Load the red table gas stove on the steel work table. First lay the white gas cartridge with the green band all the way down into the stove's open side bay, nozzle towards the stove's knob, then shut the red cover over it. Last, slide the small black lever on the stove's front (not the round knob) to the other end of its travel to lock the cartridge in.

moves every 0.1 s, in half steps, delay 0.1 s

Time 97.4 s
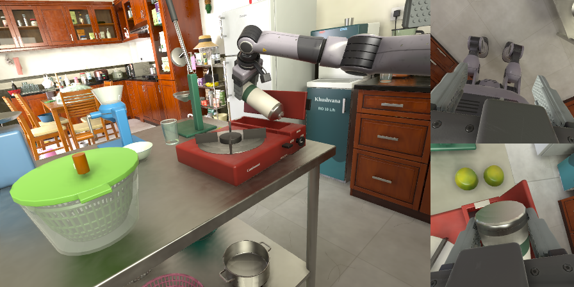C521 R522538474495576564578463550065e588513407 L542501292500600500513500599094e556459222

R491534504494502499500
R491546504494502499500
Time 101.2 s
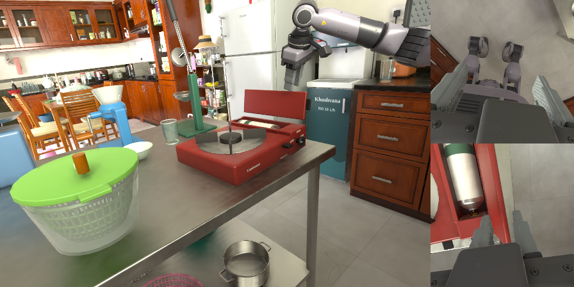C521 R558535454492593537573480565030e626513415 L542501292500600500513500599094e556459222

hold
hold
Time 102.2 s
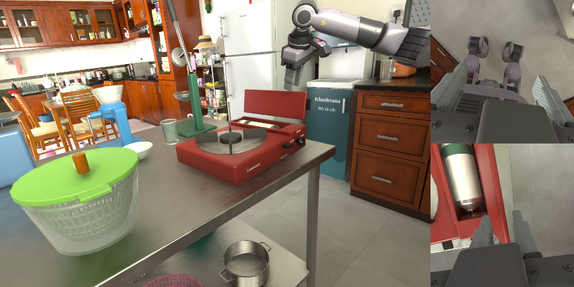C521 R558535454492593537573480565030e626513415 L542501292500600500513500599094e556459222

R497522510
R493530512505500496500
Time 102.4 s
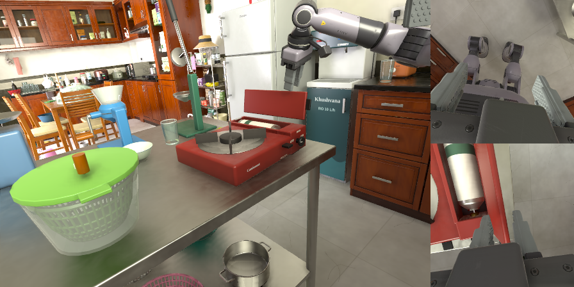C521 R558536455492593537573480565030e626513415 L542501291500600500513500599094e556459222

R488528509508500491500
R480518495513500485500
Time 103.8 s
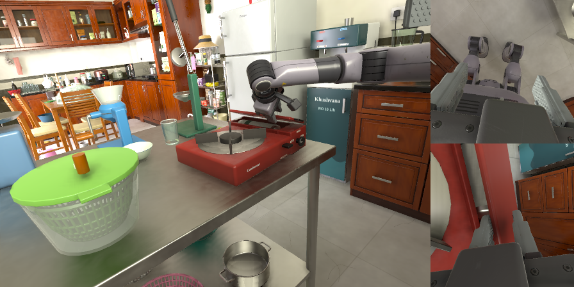C521 R542556444529566569553429546030e598521411 L542501292500600500513500599094e556459222

R482508483e473492491
R481502485500500500500e479492493
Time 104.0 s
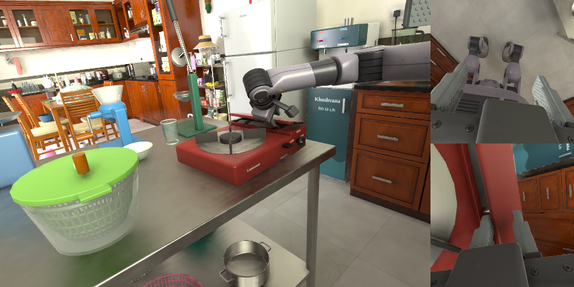C521 R540558443531563571551426544030e595520410 L542501292500600500513500599094e556459222

R486500488e489490496
R492500493e490496497
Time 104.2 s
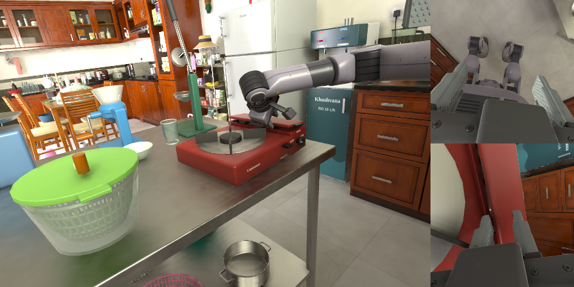C521 R538559441531563571551426544030e593519409 L542501292500600500513500599094e556459222

hold
hold
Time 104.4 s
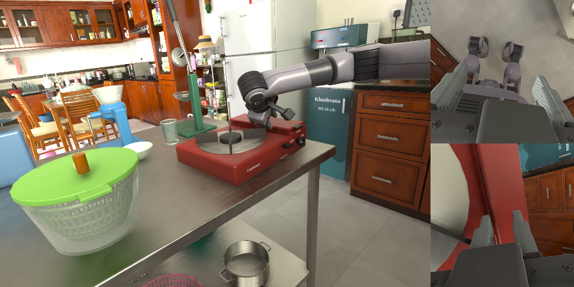C521 R537559440531563571551426544030e592519409 L542501291500600500513500599094e556459222

hold
hold
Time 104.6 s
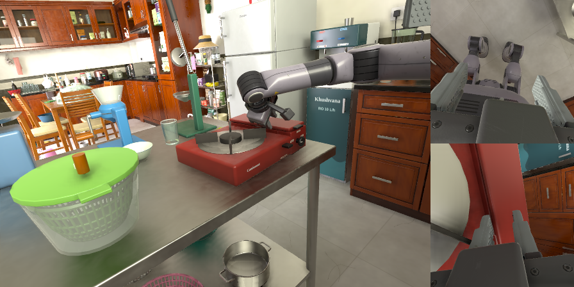C521 R537559440531563571551426544030e591519409 L542501292500600500513500599094e556459222

hold
hold
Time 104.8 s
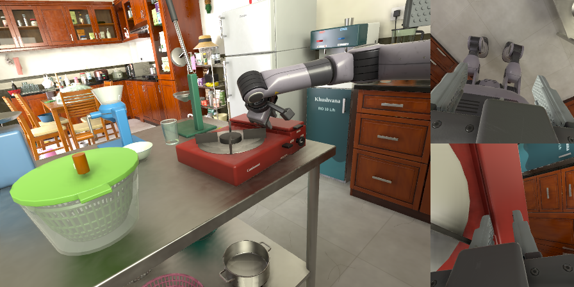C521 R537559440531563571551426544030e591519409 L542501292500600500513500599094e556459222

R506498490495500504491
R513494477489500512477
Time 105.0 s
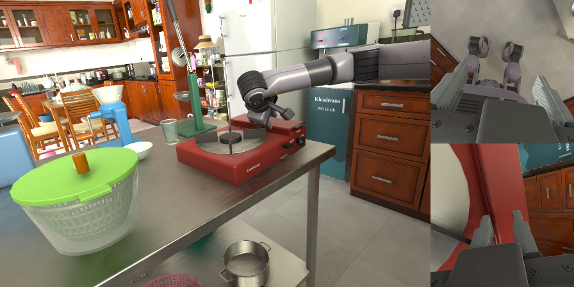C521 R537559440531563571551426544030e592519409 L542501292500600500513500599094e556459222

R519492462477500521500
R524494449466500527485
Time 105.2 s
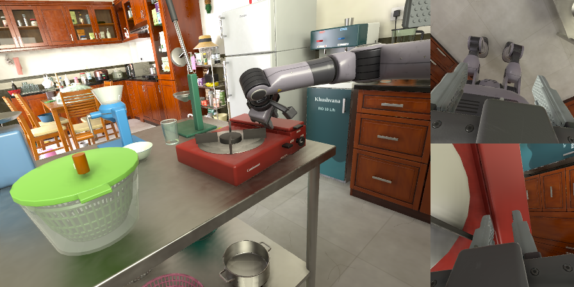C521 R539558438529567568554430547015e594518410 L542501292500600500513500599094e556459222

R522502444456504530500
R521512443449508529500
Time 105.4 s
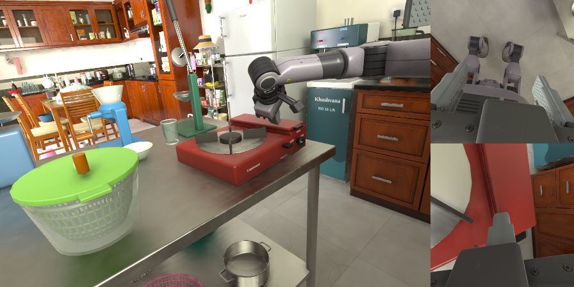C521 R541557433521577560560441554000e600517412 L542501292500600500513500599094e556459222

R515520444446508527500
R513524448447508525500
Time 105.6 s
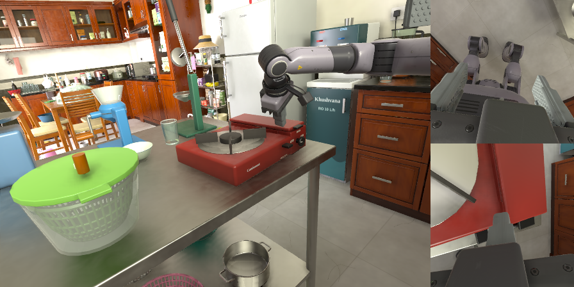C521 R543558427514588545566458562000e606517414 L542501291500600500513500599094e556459222

R510530458457508519500
R505534471470506513500
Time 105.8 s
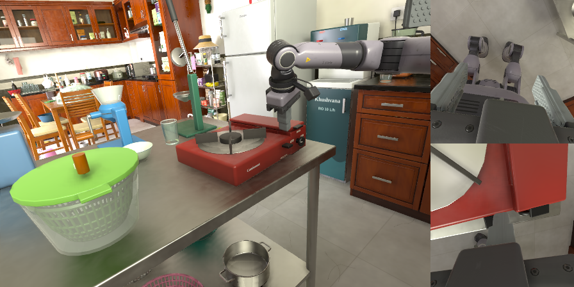C521 R545560421507596527571477566000e612516414 L542501292500600500513500599094e556459222

R501530482483502506500
R501522494
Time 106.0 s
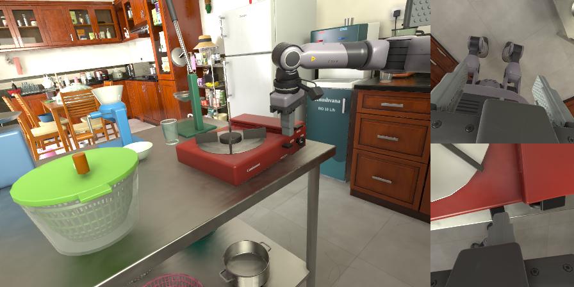C521 R545564418502599515573488567000e616516415 L542501292500600500513500599094e556459222

R501512498
hold
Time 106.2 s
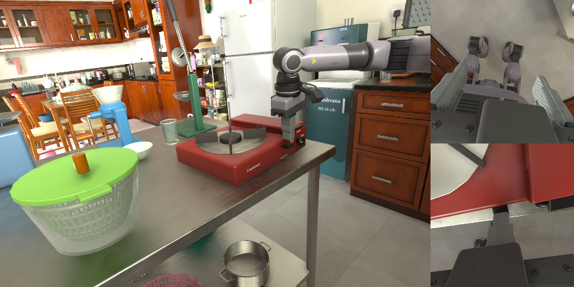C521 R546566417502599512574490567000e616516415 L542501292500600500513500599094e556459222

hold
hold
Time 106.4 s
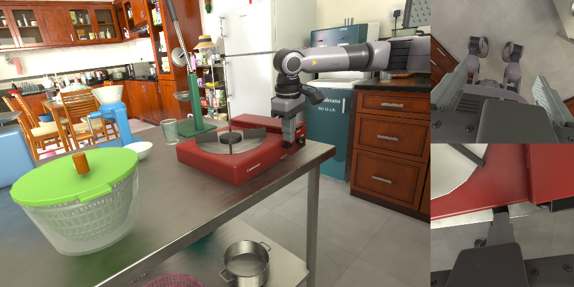C521 R546567417502599512573490567000e616516415 L542501292500600500513500599094e556459222

hold
hold
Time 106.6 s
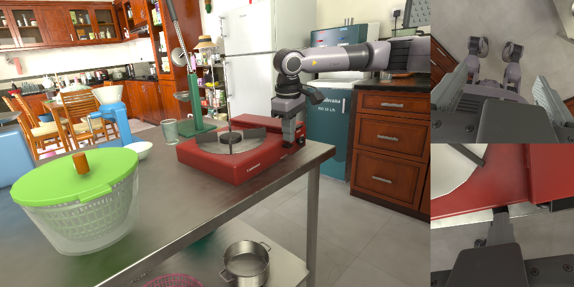C521 R546567417502599512573490567000e616516415 L542501292500600500513500599094e556459222

R500506500
R500514500
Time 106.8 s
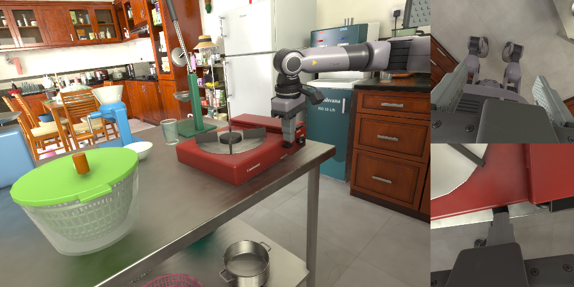C521 R546567417502599512574490567000e616516415 L542501292500600500513500599094e556459222

R501524498500502500500
R501528498
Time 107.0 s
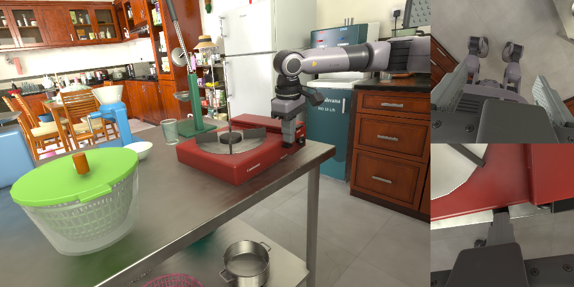C521 R546568417502599512574490567000e616517415 L542501292500600500513500599094e556459222

R500530500
R502530501
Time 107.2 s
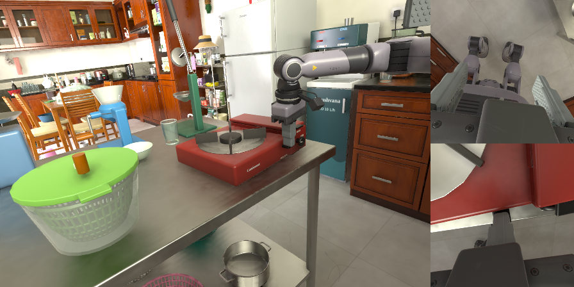C521 R546571417502599512574491566000e617517415 L542501291500600500513500599094e556459222

R500526500
R500516500
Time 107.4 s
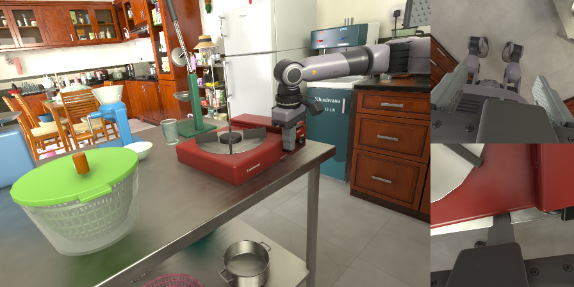C521 R546574417502599512574491567000e617517415 L542501292500600500513500599094e556459222

R500508500
hold
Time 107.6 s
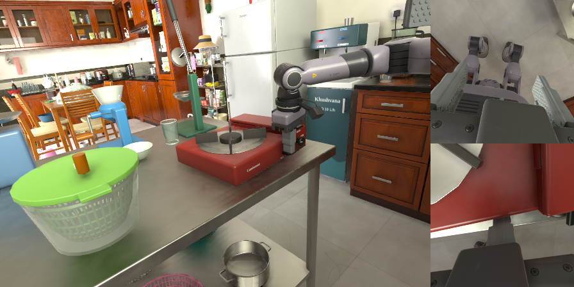C521 R546576417501599512574491566000e617518415 L542501291500600500513500599094e556459222

hold
R500494500
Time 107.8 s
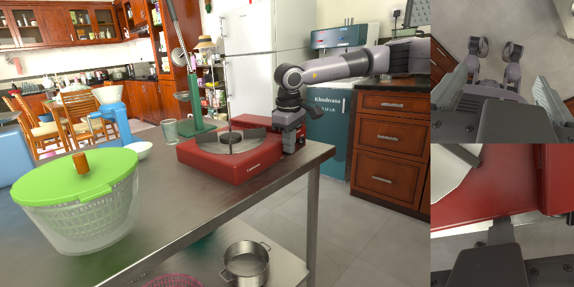C521 R546576417501599512574491566000e617518415 L542501291500600500513500599094e556459222

R501480498500500500510
R501454498500500500509
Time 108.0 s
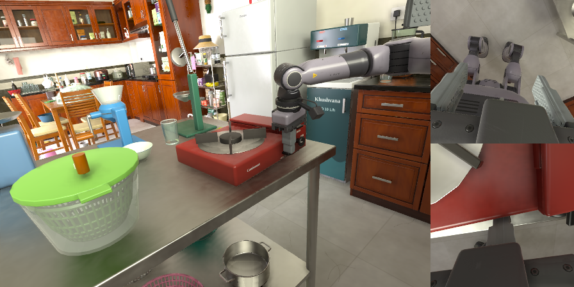C521 R546575417502599512574491566000e617518415 L542501291500600500513500599094e556459222

R504432497500500500540
R500418500500500500540
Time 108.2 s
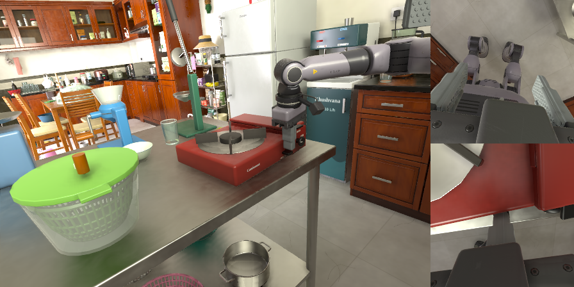C521 R546571416502599512574491566000e617517415 L542501292500600500513500599094e556459222

R499412502500500500540
R496412503498500499540
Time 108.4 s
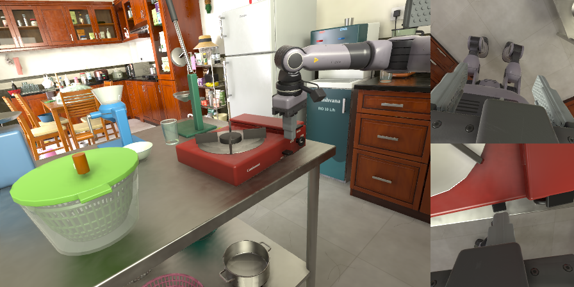C521 R546563416501599513574491566000e617516415 L542501292500600500513500599094e556459222

R498420503498500499540
R498440503500500500540
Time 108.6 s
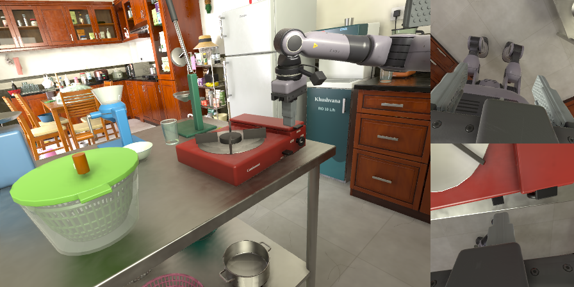C521 R546553417501599512574491566000e615515415 L542501292500600500513500599094e556459222

R498460503500500500540
R497482501500500500540
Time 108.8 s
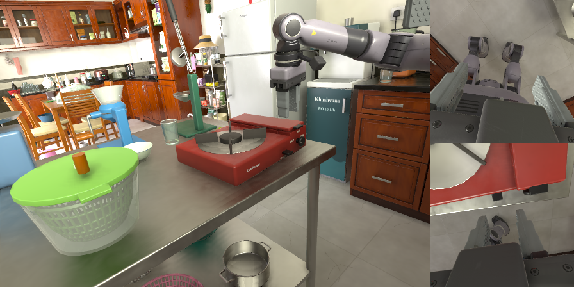C521 R546546417501599512574491566040e613514415 L542501292500600500513500599094e556459222

R500494500500500500526
R500500500
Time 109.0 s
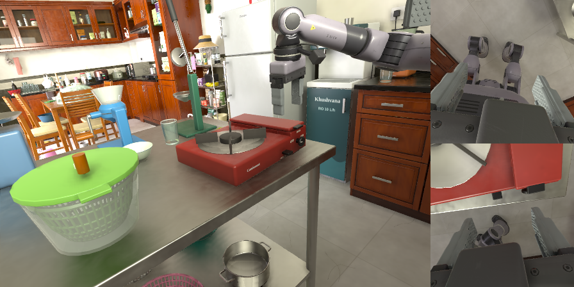C521 R546544417501599512574491566080e612514415 L542501292500600500513500599094e556459222

hold
hold
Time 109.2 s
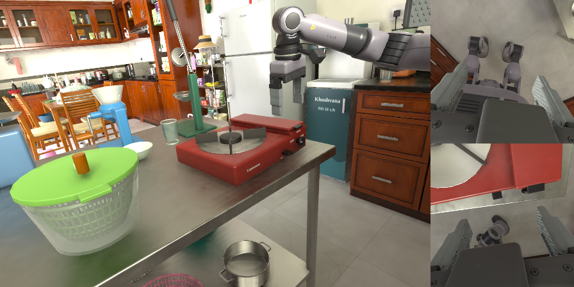C521 R546544417501599512574491566094e612514415 L542501292500600500513500599094e556459222

hold
hold
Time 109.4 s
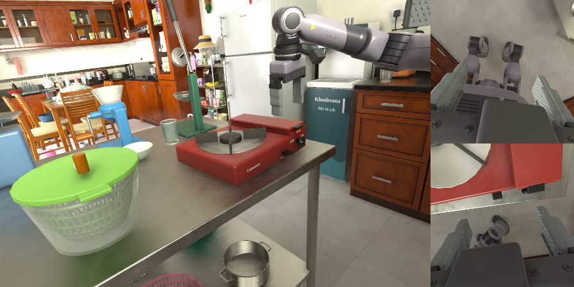C521 R546544417501599512574491566094e612514415 L542501292500600500513500599094e556459222

R500502500
hold
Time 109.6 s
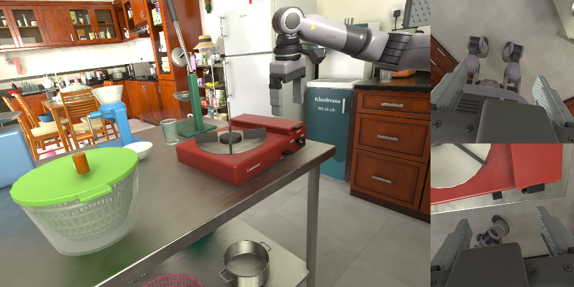C521 R546544417501599512574491566094e612514415 L542501292500600500513500599094e556459222

hold
hold
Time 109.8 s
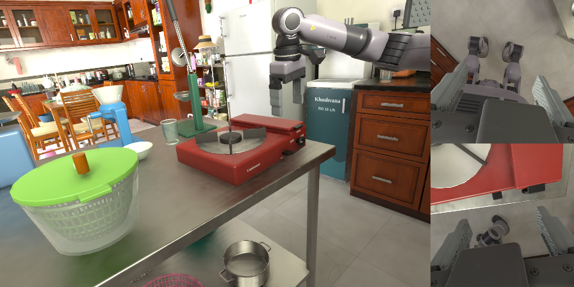C521 R546544417501599512574491566094e612514415 L542501292500600500513500599094e556459222

hold
hold
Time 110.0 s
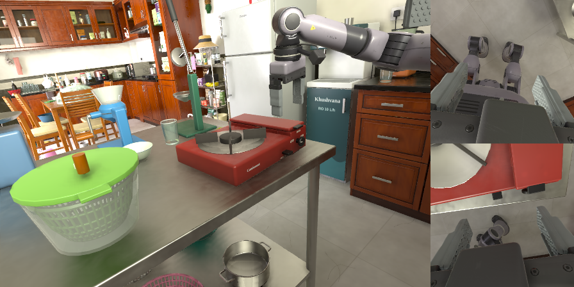C521 R546544417501599512574491566094e612514415 L542501292500600500513500599094e556459222

hold
hold
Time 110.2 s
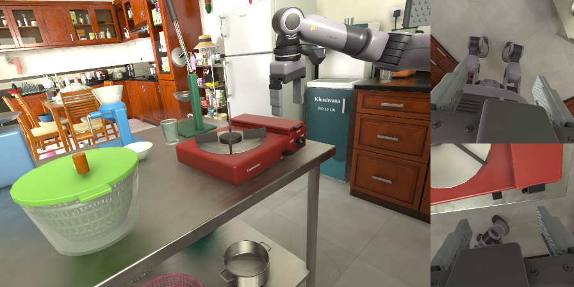C521 R546544417501599512574491566094e612514415 L542501292500600500513500599094e556459222

hold
hold
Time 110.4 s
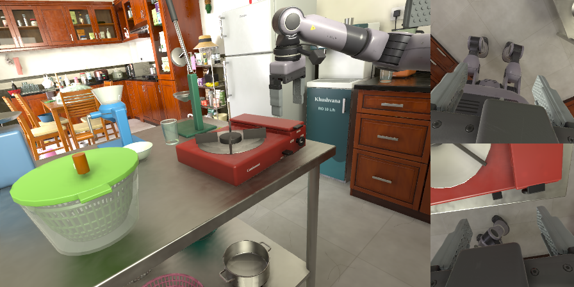C521 R546544417501599512574491566094e612514415 L542501292500600500513500599094e556459222

hold
hold
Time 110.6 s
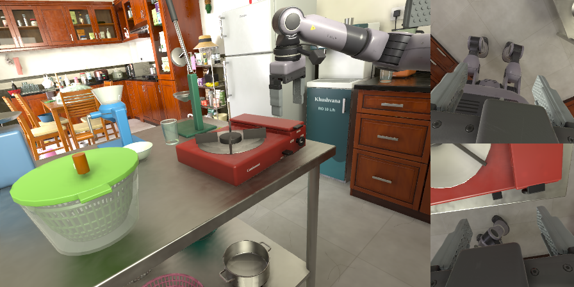C521 R546544417501599512574491566094e612514415 L542501292500600500513500599094e556459222

hold
hold
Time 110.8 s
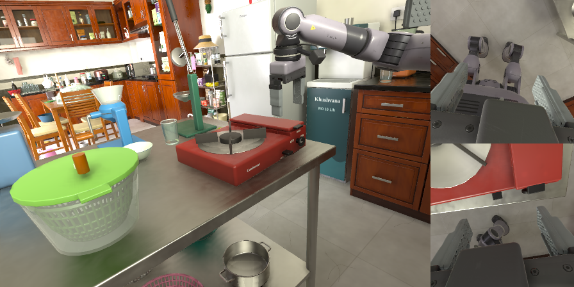C521 R546544417501599512574491566094e612514415 L542501292500600500513500599094e556459222

hold
hold
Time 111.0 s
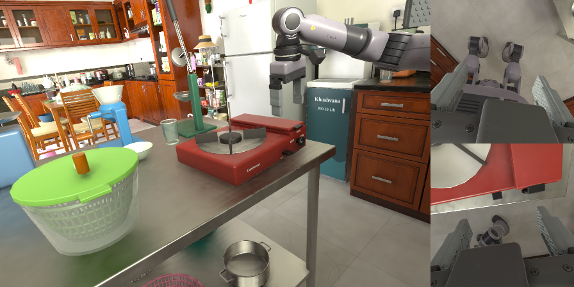C521 R546544417501599512574491566094e612514415 L542501292500600500513500599094e556459222

hold
hold
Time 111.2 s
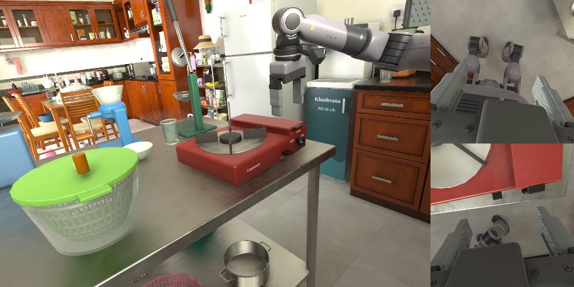C521 R546544417501599512574491566094e612514415 L542501292500600500513500599094e556459222

hold
hold
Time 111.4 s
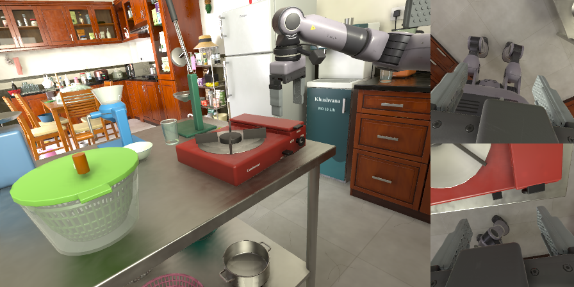C521 R546544417501599512574491566094e612514415 L542501292500600500513500599094e556459222

hold
hold
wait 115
done
